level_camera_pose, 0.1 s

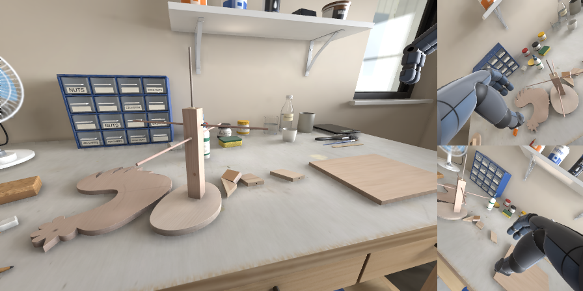R 320 -18 248, -20 98 5, -40 -13 91, 58, tips 17 6 107, 26 80 107, 7 80 107. L -164 -150 203, 0 100 0, 22 0 -98, 49, tips 17 -10 106, 26 -75 107, 7 -75 107. Camera 248, 0 33 95, 100 0 0
R580496312480598505460487591058t500500500i500500500m500500500 L459462301500600500522500402049t500500500i500500500m500500500

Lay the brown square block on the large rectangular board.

R575506318475597505454484587059t500493499i500502500m500502500 L458462300500600500522500402046t500504500i500501500m500501500
